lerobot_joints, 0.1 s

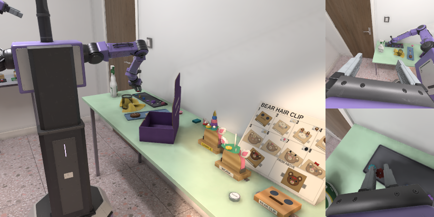R joints 35 98 106 97 30 38 76, 422 -659 60, 44 -43 -79, -71 -70 -1, 24. L joints 135 58 88 97 129 79 -61, 438 110 637, 17 -87 -47, -98 -12 -15, 94. Torso joints 756. Base. Camera -1510 109 647, 84 -43 -34, -45 -89 0
{"right_j1.pos": 35.5, "right_j2.pos": 97.8, "right_j3.pos": 105.6, "right_j4.pos": 97.2, "right_j5.pos": 30.3, "right_j6.pos": 38.4, "right_j7.pos": 76.0, "right_grip.pos": 26, "left_j1.pos": 135.2, "left_j2.pos": 58.4, "left_j3.pos": 87.9, "left_j4.pos": 97.2, "left_j5.pos": 128.9, "left_j6.pos": 78.7, "left_j7.pos": -60.6, "left_grip.pos": 100, "t1.pos": 755.9, "forward.pos": 0.0, "left.pos": 0.0, "turn_left.pos": 0.0}

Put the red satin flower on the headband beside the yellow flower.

{"right_j1.pos": 34.7, "right_j2.pos": 106.5, "right_j3.pos": 110.4, "right_j4.pos": 104.7, "right_j5.pos": 35.5, "right_j6.pos": 45.4, "right_j7.pos": 74.8, "right_grip.pos": 26, "left_j1.pos": 135.0, "left_j2.pos": 58.5, "left_j3.pos": 87.9, "left_j4.pos": 97.5, "left_j5.pos": 128.9, "left_j6.pos": 78.5, "left_j7.pos": -60.5, "left_grip.pos": 100, "t1.pos": 757.6, "forward.pos": 0.0, "left.pos": 0.0, "turn_left.pos": 0.0}
